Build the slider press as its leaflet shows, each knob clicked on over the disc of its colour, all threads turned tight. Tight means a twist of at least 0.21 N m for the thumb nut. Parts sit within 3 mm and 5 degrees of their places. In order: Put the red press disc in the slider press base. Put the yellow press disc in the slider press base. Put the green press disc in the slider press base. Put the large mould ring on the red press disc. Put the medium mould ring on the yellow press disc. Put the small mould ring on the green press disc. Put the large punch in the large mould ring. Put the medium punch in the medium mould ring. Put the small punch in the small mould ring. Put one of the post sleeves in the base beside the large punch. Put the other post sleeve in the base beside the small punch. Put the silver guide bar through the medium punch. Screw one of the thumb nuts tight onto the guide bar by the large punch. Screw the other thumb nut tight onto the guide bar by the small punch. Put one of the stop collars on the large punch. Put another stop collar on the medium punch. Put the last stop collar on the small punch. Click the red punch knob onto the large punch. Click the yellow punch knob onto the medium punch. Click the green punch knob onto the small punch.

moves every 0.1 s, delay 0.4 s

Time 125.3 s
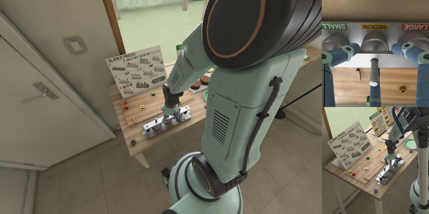C555 R513648334498600504400498503054t500462647i533520646m475514648e531511289 E470555

hold
hold
hold
hold
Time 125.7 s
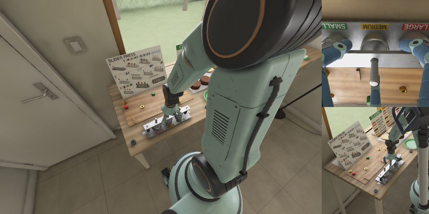C555 R513648334498600504400498503083t500450646i544526646m458524647e531511289 E470555

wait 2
R500499500
R500493500
R500486500
R498477498500499500500
R493470496500497500500
R484471490499493499500
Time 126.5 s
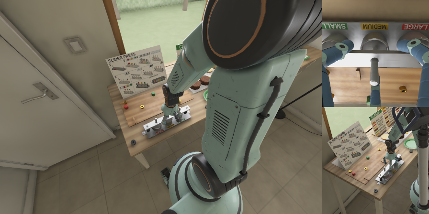C555 R513647334498600504400498503080t500452647i542524646m459524646e531511289 E470555

R473476483499489499500
R465485478499486499500
R461494475499484499500
R459498474499483500500
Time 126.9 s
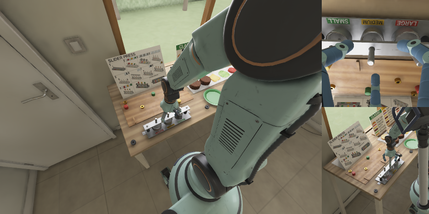C555 R510636332498600505400498500080t500452647i542524646m459524646e534508280 E470555

R458499474499483500500
R458499474499483500500
R458499473498482500500
R458499473498482500500
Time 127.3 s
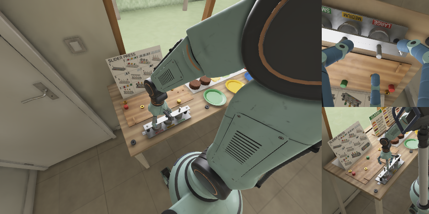C555 R495631322499600503402500478080t500452647i542524646m459524646e536507274 E470555

R459501474498483500500
R462507476499484500500
R467516479499486500500
R477525485499491500500
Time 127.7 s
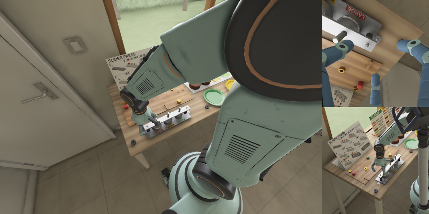C555 R477630311500600502412501453080t500452647i542524646m459524646e531508275 E470555

R487531492499495501500
R495534497
R499533499
R500525500
